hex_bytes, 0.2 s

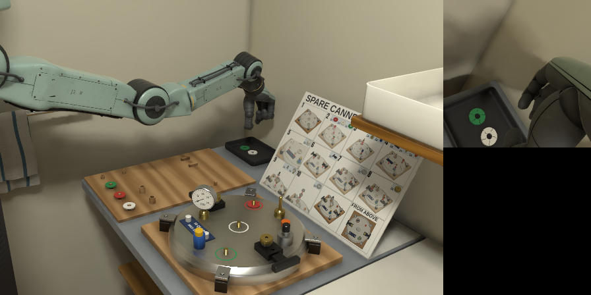R 123 598 1498, 0 100 0, 48 1 88, 19, tips 22 30 129, 23 83 131, 7 53 90, -13 49 80. Base. Camera 696, 1 41 91, 100 -3 0

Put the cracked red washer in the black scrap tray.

800800800800800800D5B800800800800800800800800800800800800800800800
